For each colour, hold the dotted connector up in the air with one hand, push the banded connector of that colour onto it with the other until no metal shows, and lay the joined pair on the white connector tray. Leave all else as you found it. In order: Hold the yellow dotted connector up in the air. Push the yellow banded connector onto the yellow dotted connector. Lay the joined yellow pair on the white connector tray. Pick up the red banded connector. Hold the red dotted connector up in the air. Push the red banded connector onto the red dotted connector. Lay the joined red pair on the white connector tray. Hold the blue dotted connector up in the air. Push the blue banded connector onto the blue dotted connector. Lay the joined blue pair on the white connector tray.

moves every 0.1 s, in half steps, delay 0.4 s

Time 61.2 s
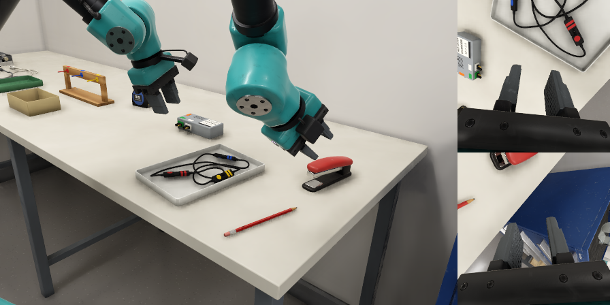C524 R541564407561564547557424530034 L465565457528594519448532420034

hold
hold
hold
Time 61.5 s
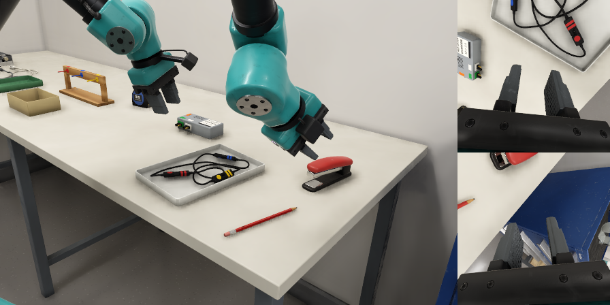C524 R541564407561564547557424530034 L466565457528594519448532420034

done
